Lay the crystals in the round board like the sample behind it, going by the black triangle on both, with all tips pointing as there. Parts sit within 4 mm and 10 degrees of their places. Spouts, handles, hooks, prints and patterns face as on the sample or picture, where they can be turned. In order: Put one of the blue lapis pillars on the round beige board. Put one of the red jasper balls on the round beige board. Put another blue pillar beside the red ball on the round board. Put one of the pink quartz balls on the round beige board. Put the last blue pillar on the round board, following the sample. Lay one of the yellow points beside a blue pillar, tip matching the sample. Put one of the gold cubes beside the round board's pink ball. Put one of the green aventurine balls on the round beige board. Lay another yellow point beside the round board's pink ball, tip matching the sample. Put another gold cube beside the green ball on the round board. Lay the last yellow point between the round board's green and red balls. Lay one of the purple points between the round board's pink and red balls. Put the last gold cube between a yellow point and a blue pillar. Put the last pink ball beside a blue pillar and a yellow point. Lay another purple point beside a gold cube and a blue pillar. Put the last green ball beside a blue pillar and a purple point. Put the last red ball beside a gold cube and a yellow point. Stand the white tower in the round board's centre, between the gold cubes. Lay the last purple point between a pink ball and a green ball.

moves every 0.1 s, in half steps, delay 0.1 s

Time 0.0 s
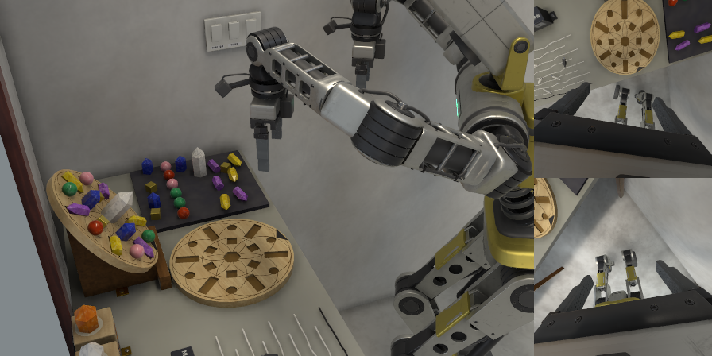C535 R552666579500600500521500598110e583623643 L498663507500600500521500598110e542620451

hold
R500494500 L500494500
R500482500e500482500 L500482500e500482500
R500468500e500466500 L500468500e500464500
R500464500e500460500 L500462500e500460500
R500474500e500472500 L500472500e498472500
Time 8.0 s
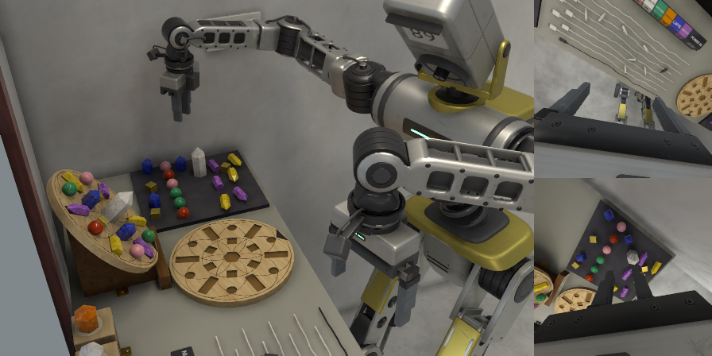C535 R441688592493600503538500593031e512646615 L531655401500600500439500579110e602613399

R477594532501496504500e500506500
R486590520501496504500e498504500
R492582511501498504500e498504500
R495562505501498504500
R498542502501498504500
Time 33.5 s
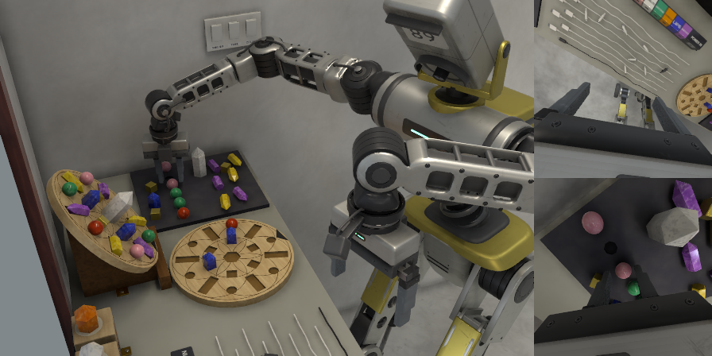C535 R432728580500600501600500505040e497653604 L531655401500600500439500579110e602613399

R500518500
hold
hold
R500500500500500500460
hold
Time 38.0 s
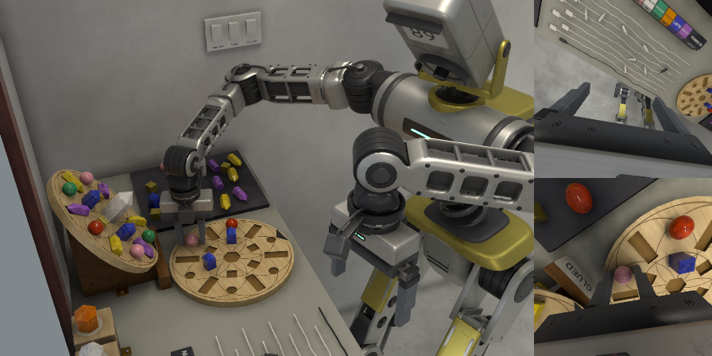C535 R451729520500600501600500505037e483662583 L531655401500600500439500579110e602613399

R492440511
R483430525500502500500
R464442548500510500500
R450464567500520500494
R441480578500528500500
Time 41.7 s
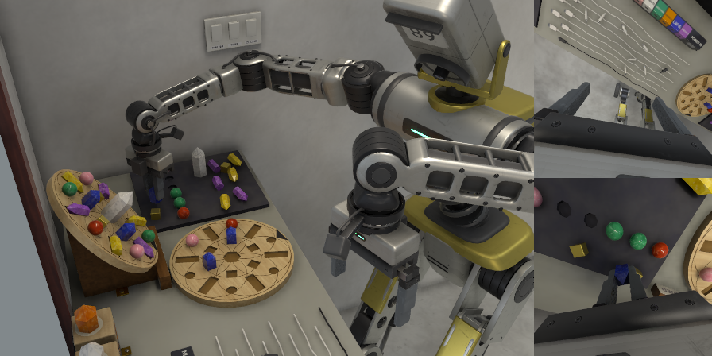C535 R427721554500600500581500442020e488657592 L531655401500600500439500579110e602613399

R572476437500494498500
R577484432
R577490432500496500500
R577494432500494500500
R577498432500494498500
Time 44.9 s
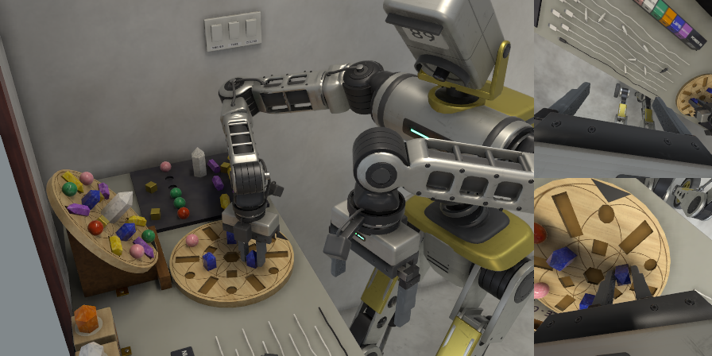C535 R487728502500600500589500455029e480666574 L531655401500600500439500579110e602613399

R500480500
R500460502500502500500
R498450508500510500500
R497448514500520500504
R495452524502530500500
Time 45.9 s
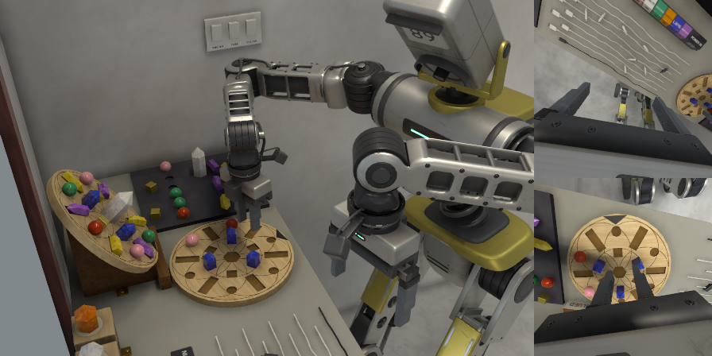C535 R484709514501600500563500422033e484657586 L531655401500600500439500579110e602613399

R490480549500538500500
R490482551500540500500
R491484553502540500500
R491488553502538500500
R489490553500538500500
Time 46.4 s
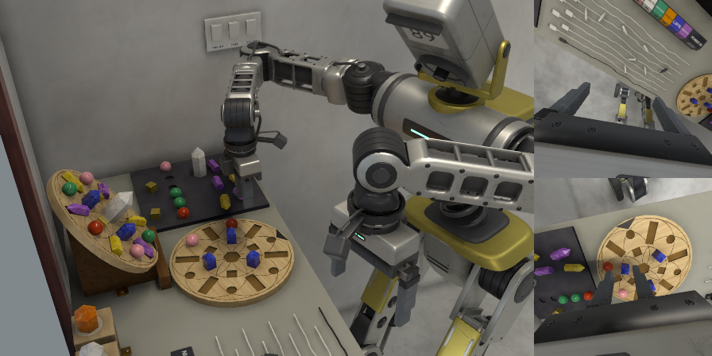C535 R482704528500600500532500405033e493653599 L531655401500600500439500579110e602613399

R489492553500538500500
R491492553500538500500
R489494555500538500500
R489496555500538500500
R489498555500538500500
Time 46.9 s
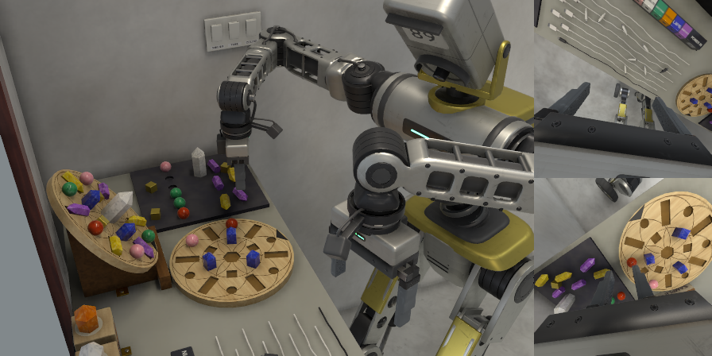C535 R479702542500600499496499400033e505648610 L531655401500600500439500579110e602613399

R491500555502538500500
R491502555502538498500
R489502553500538500500e542494525
R489504553500538500500
R491506555500538500500
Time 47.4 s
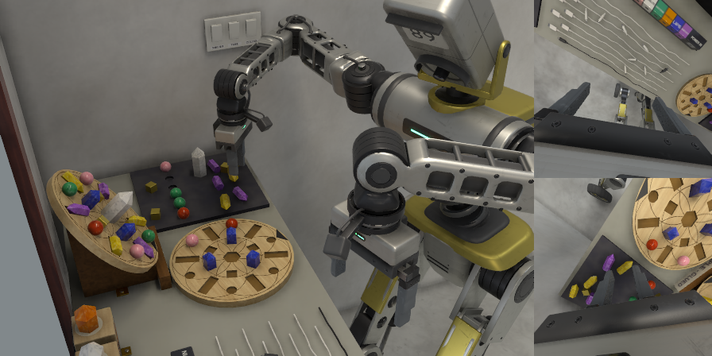C535 R476703557500600499462499408033e516645617 L531655401500600500439500579110e602613399

R491508555500538500500
R489510553500540500500
R489512553502540500500
R491514553502538500500
R492516551500538500500
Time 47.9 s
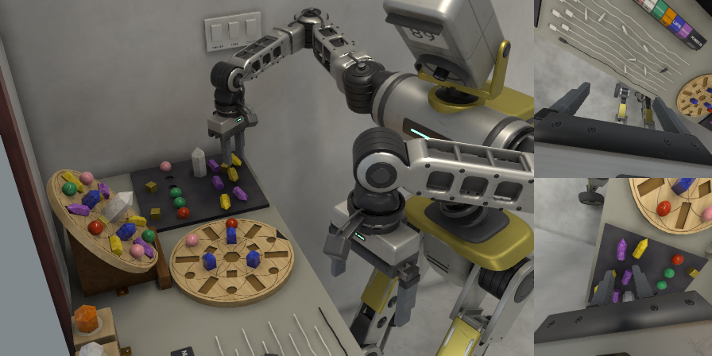C535 R474705570500600500434500425033e524642620 L531655401500600500439500579110e602613399

R490520551500538500500
R490522549500538500500
R492526547500538500500e519504506
R493532544502538500500e513504505
R492538537502538500500
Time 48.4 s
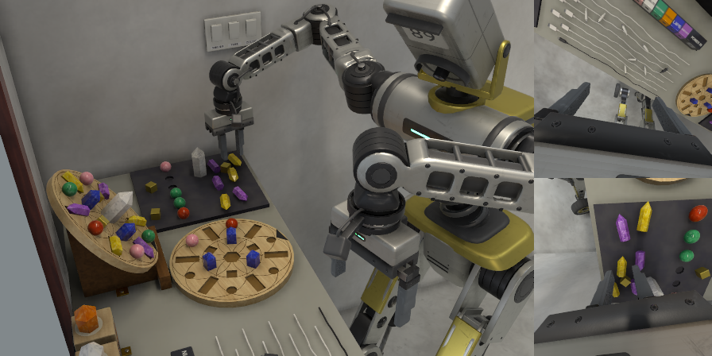C535 R472712584500600499410500456033e531641622 L531655401500600500439500579110e602613399

R494542531500538500500
R496540520500530500500
R498534510500522500500
R499520504
R500508500
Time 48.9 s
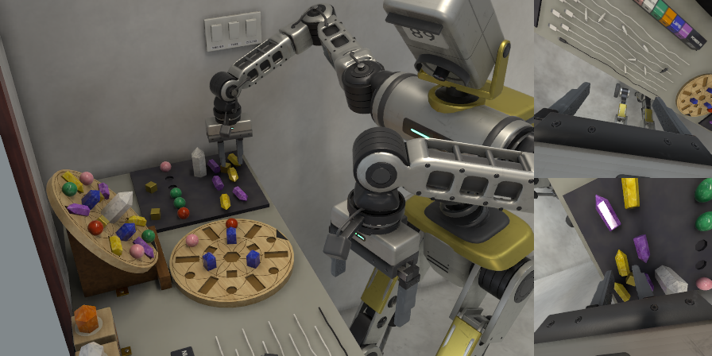C535 R471721589500600499402500479033e530640622 L531655401500600500439500579110e602613399

hold
hold
R500514500500502500500
R502528502
R502534502
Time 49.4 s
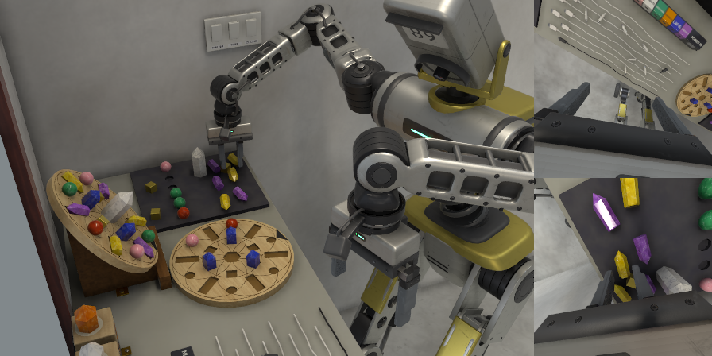C535 R471725589500600499402500479033e528641622 L531655401500600500439500579110e602613399

R502532500
R500524500
R500514500
R500506500
R500502500
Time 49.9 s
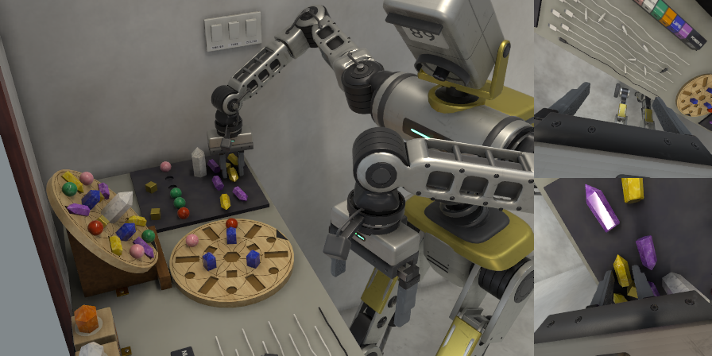C535 R471730589500600499402500479033e526641621 L531655401500600500439500579110e602613399

hold
R500500500500500500467
hold
hold
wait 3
R500482500
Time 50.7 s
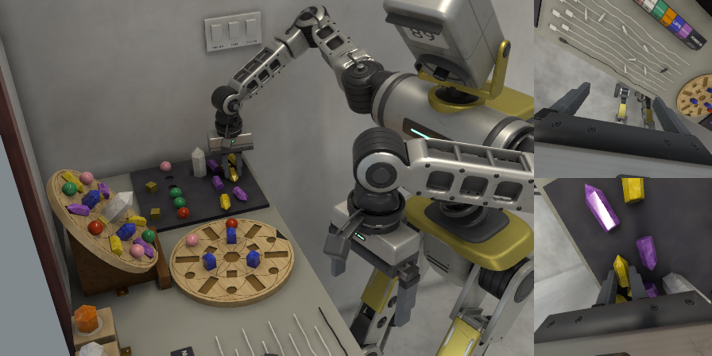C535 R471730589500600499402500479022e526641621 L531655401500600500439500579110e602613399

R500464498500498500500e517500506
R502458490500490500500
R504462480500480500500
R506470473500472500500
R507476467500464500500
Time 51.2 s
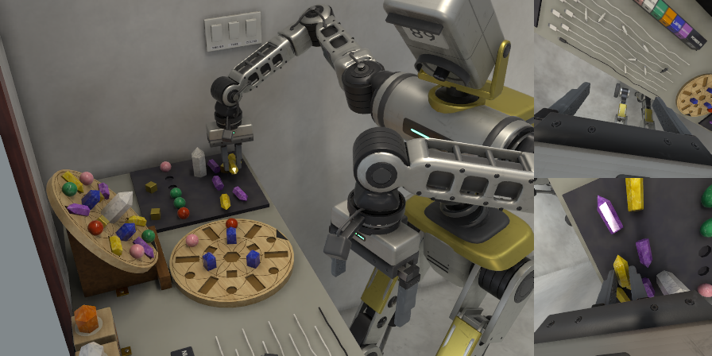C535 R471722587500600499404500472022e529641622 L531655401500600500439500579110e602613399

R506480462500460500500
R506482460500460500500
R508486459500462500500
R506488458500462500500
R506488458500460500500e481512494
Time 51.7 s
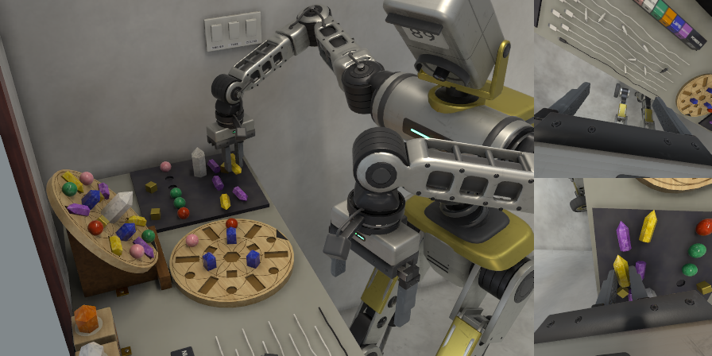C535 R473717577500600500419500441022e527641621 L531655401500600500439500579110e602613399

R508490459500460500500
R506492458498462500500
R507492456498462498500
R507492456500462500500
R509494457500460500500
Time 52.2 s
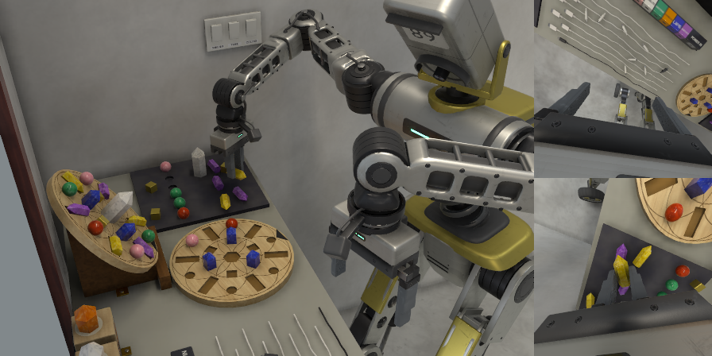C535 R475714566500600499445500416022e521643619 L531655401500600500439500579110e602613399

R509494457500460500500
R509496457500462500500
R506496458500462500500
R507496456500462500500
R507496456500462500500
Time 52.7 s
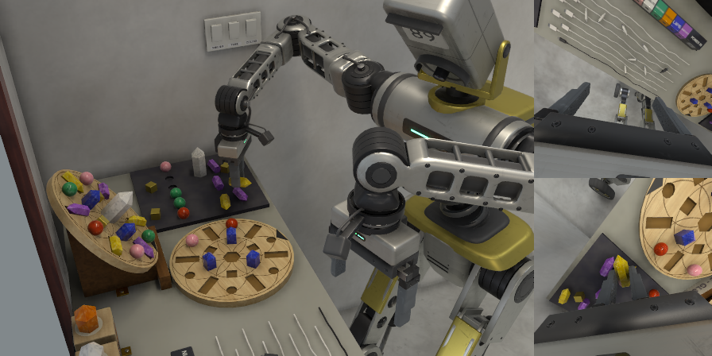C535 R477712553500600500482500402022e511646615 L531655401500600500439500579110e602613399

R507496456498460500500
R507498456498460500500
R508498459500462500500
R506498458500462500500
R507498456500462500500
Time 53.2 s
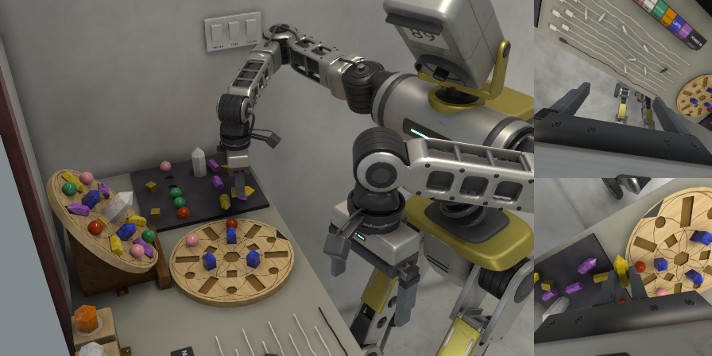C535 R479712543500600500515500401022e504649610 L531655401500600500439500579110e602613399

R509498457500462500500
R509500457500460500500
R507500456500460500500
R507500456500462500500
R507500456498462500500
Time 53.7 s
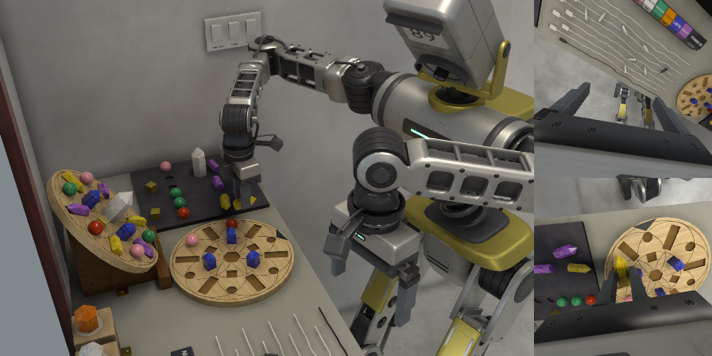C535 R481712531500600500550500413022e495653602 L531655401500600500439500579110e602613399

R507500456498462500500e471504463
R507500456500462500500
R508500461500464500500
R505502476500476500500
R502502492
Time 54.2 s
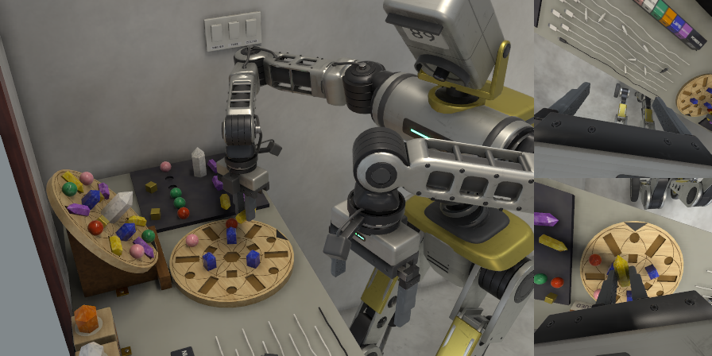C535 R483712519500600500578500437022e487655591 L531655401500600500439500579110e602613399

hold
hold
R504500482500484500500
R507502465500468500500
R507502455500462500500
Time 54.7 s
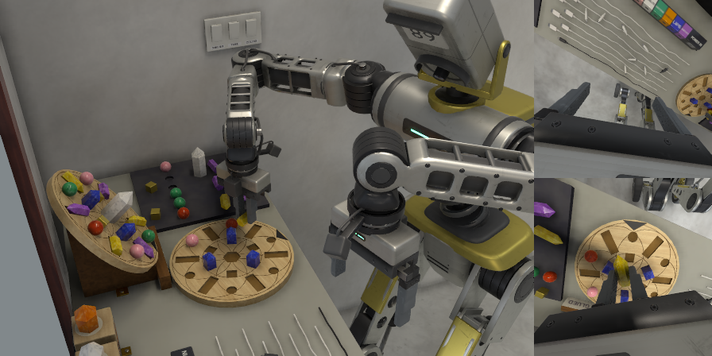C535 R483712518500600500581500442022e486655590 L531655401500600500439500579110e602613399

R507504456500460500500
R507504456500460500500
R507504456500462500500
R507506456498462500500
R508506459498460500500
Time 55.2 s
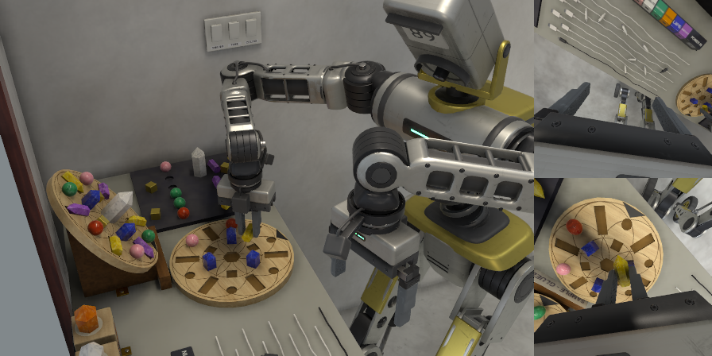C535 R485713506500600501597500475022e480658578 L531655401500600500439500579110e602613399

R508508459500460500500
R508508459500462500500
R506510458500462500500
R506512458500462500500
R506516460500462500500
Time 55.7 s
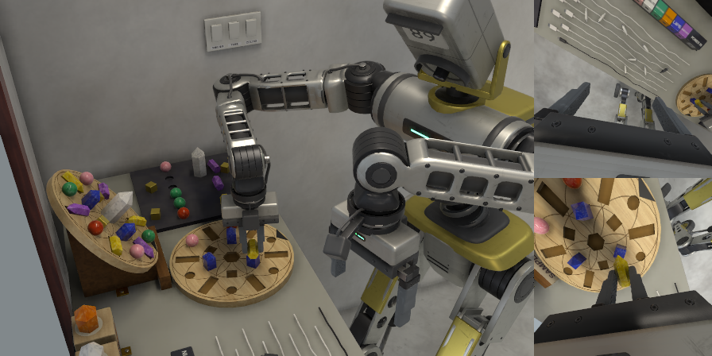C535 R487715494500600501599500514022e477661563 L531655401500600500439500579110e602613399

R507522465498460500500
R505530476498460500500
R503538486500462500500
R501538494500470500500
R500534498500478502500
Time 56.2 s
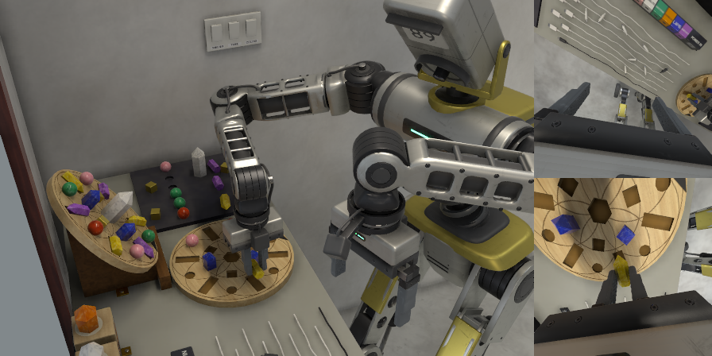C535 R489723487500600501588499548022e476665557 L531655401500600500439500579110e602613399

R500520502
R500506500500496500500
hold
hold
R498504500e498492500
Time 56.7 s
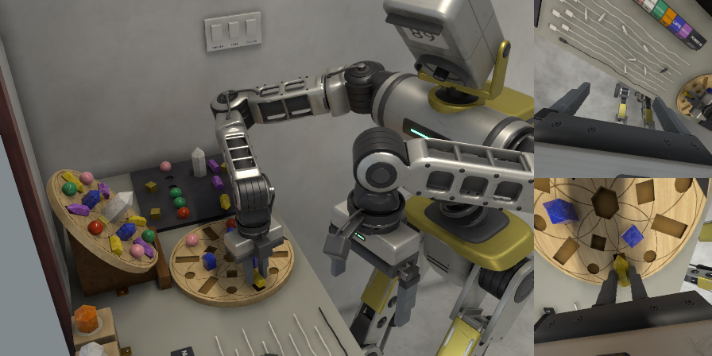C535 R489727487500600501584500555022e477666557 L531655401500600500439500579110e602613399

R498510500e500498502
R500512500e500502498
R502514500
R500510500
R500506500
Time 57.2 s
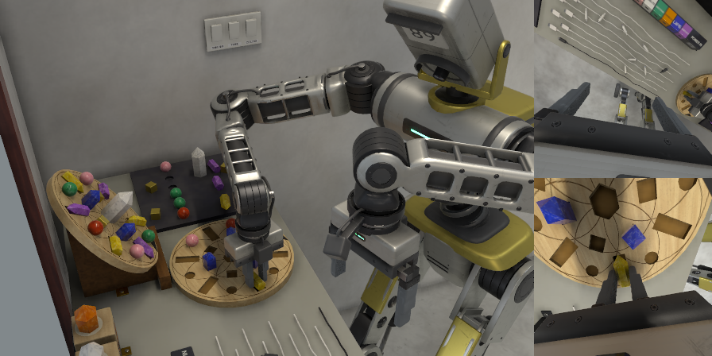C535 R488729487500600501584500554022e477666557 L531655401500600500439500579110e602613399

hold
hold
hold
R500500500500500500510
R500500500500500500509
hold
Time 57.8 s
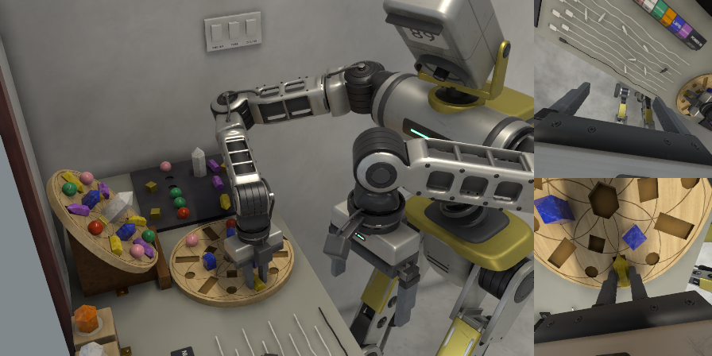C535 R488730487500600501584500554023e477666557 L531655401500600500439500579110e602613399

hold
R500490500
R500470502
R485456515500496500500
R462454535500488500500
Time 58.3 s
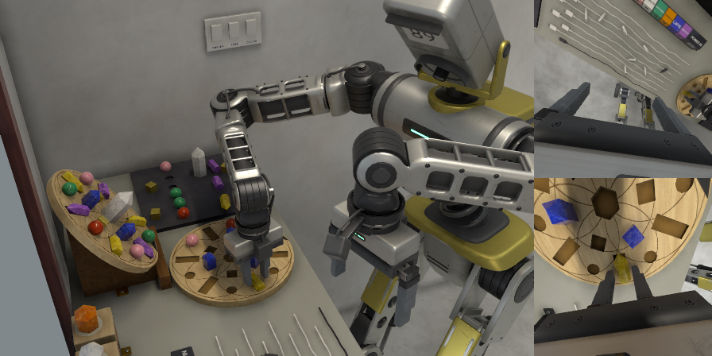C535 R488726487500600501584500555031e476665557 L531655401500600500439500579110e602613399

R442462556500478500500
R432474566500470500500
R426482571500466500500
R426486571500464500500
R426490573500464500500
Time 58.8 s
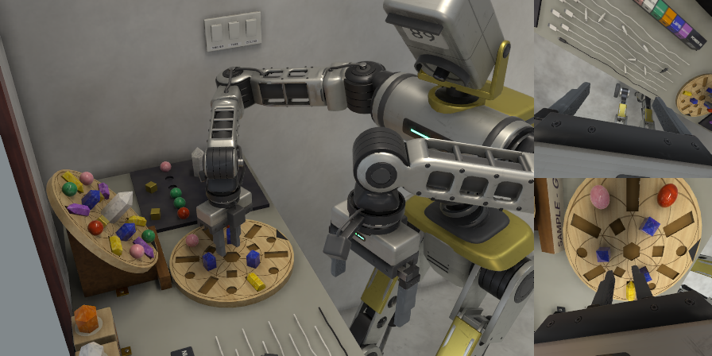C535 R472718503499600500568500573031e478659573 L531655401500600500439500579110e602613399

R424494572500464500500
R424496572500464500500
R426498573500464500500
R426500573500464500500
R426502573500464500500
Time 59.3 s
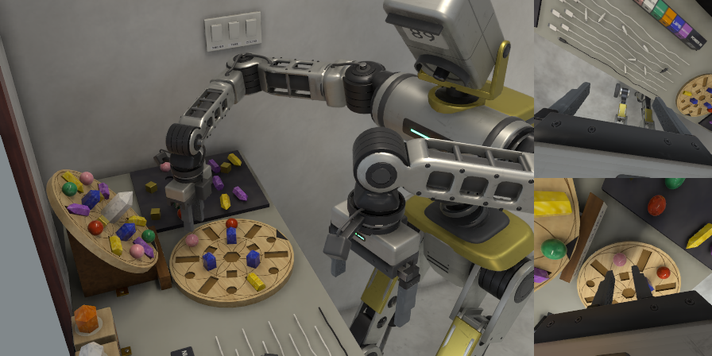C535 R452716522500600500541500591031e484656586 L531655401500600500439500579110e602613399

R426504571502464500500
R425506570502464500500
R429510567500462502500
R436514563500462502500
R449516551500468500500e495496493
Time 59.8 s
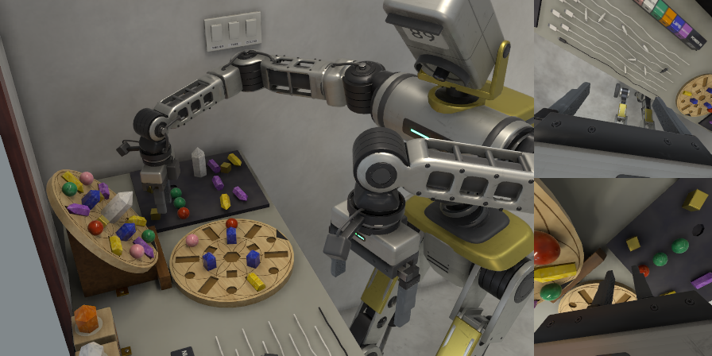C535 R431718543500600500506500600031e486656589 L531655401500600500439500579110e602613399

R465518532500476500500
R480514516502484502500
hold
R500502502500498500500
hold
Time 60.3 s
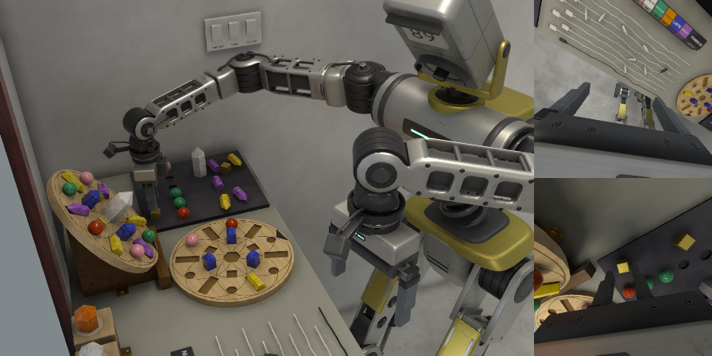C535 R426721547500600500493500600031e485656588 L531655401500600500439500579110e602613399

hold
R500514500
R500528502500502500500
R500534502
R500530500
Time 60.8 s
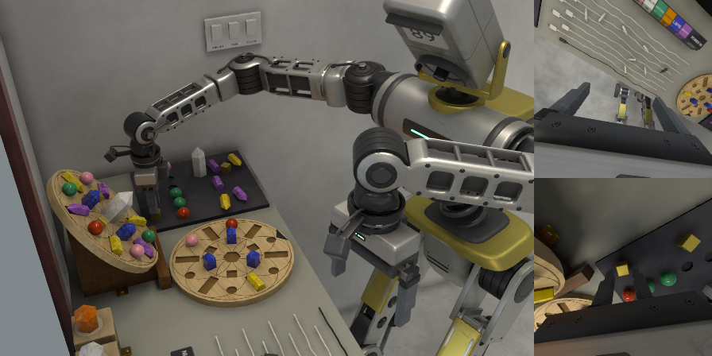C535 R426726548500600500494500600031e485657587 L531655401500600500439500579110e602613399

R502522498
R500514500
hold
R500502500
hold
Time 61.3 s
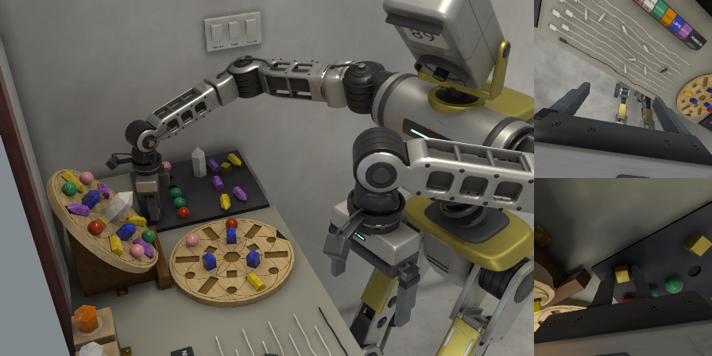C535 R426729548500600500494500600031e485658587 L531655401500600500439500579110e602613399

R500500500500500500469
hold
hold
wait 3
R500480500
R505458495
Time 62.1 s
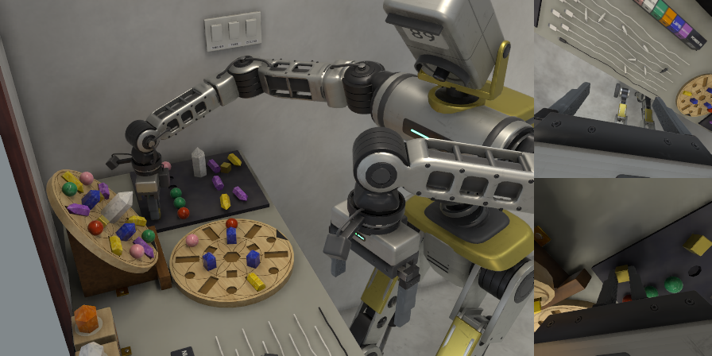C535 R426729548500600500494500600020e485658587 L531655401500600500439500579110e602613399

R523446478500506500500
R543446460500514500500
R560458445500522500500
R570474437500526500500
R575488434500528500500
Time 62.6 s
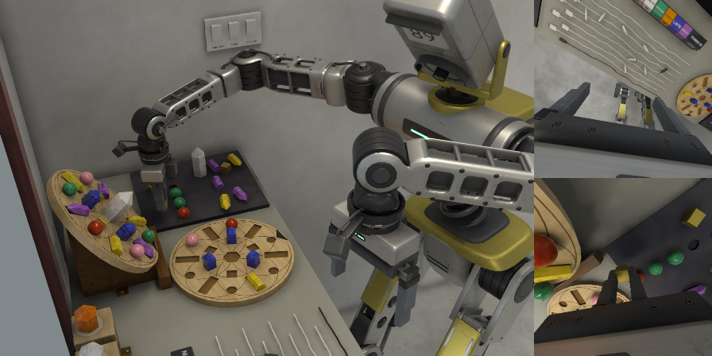C535 R434718540499600500503500600020e486655590 L531655401500600500439500579110e602613399

R575496432500530500500
R575506432500530498500
R573516433500528498500
R566528438498528500500
R555536448498528500500
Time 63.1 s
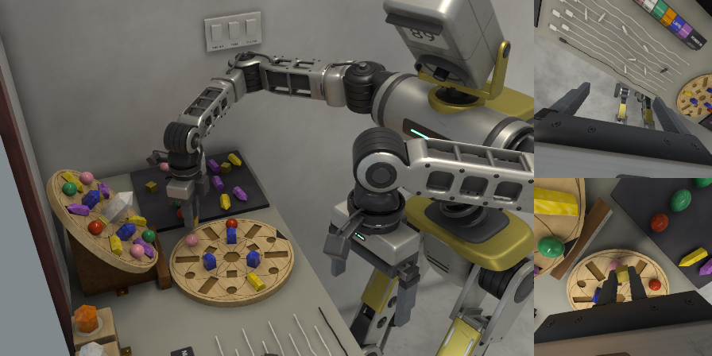C535 R456719521500600501531499595020e484657586 L531655401500600500439500579110e602613399

R537536469500522500500
R517530485500516500500e495506487
R505518495e497500493
R500506498500504500500
hold
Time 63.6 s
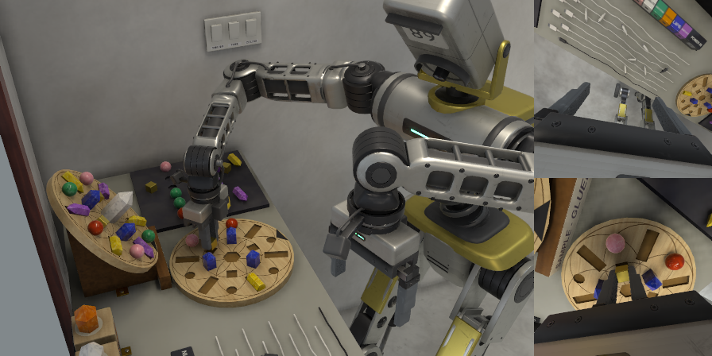C535 R462726514500600500545500589020e482659583 L531655401500600500439500580110e602613399

hold
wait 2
R500504500
R500510500
R500514502
R500512502
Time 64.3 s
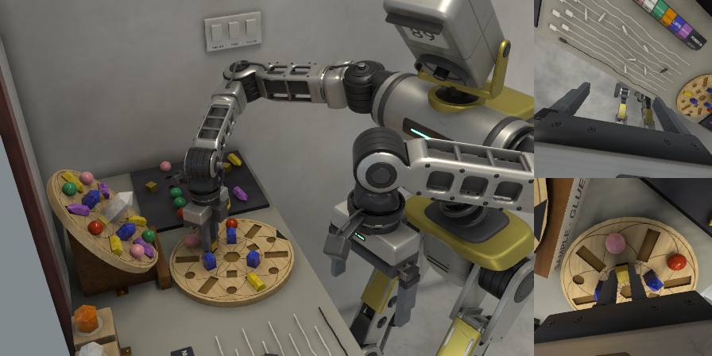C535 R462727514500600501546500589020e482659582 L531655401500600500439500579110e602613399

R500508500
R500504498
hold
R500500500
hold
hold
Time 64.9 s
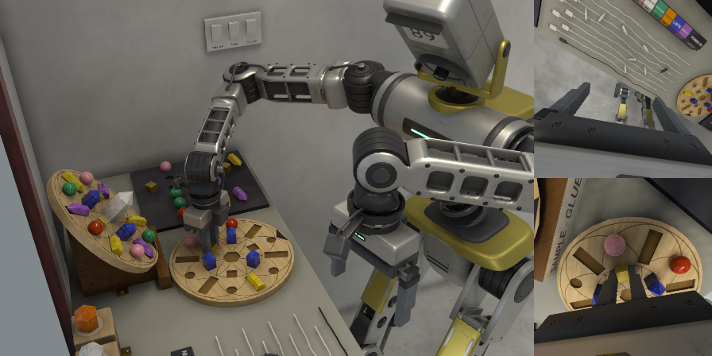C535 R462729515500600501546500589020e482660582 L531655401500600500439500579110e602613399

R500500500500500500510
R500500500500500500509
hold
hold
R500490500
R500470500
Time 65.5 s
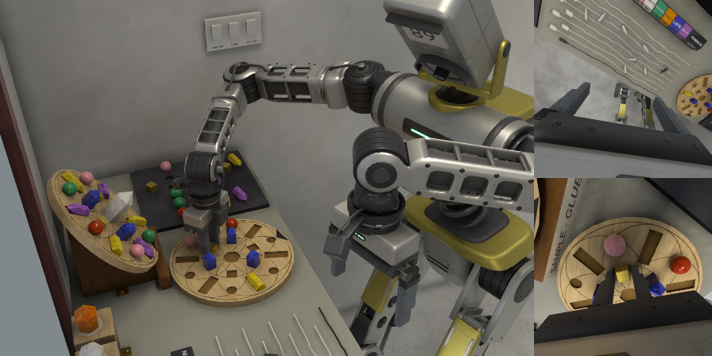C535 R462729515500600501546500589029e482660582 L531655401500600500439500579110e602613399

R493454517
R479450545500504500500
R468458567500508500510
R460470578500510500500
R459482583500512500500
